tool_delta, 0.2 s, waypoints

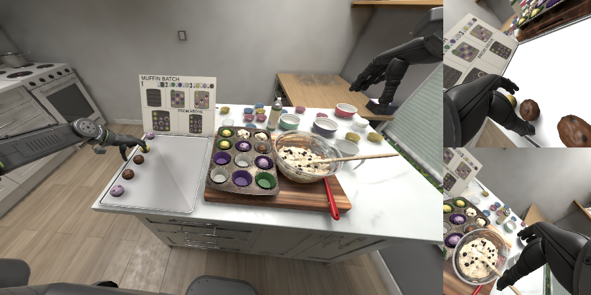R 320 147 310, 0 100 0, 11 0 99, 81, tips 13 -10 103, 18 89 104, 3 90 105, -11 90 102, -24 88 86. L -375 471 440, 0 100 0, -68 0 -73, 72, tips 13 3 105, 20 -81 106, 6 -82 106, -8 -33 55, -18 -33 50. Base. Camera 1439, 0 70 71, 100 0 0

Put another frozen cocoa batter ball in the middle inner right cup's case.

R500500500 L501499500500500500501t500500500i500500500m500500500r500500499l500500499 B500500500
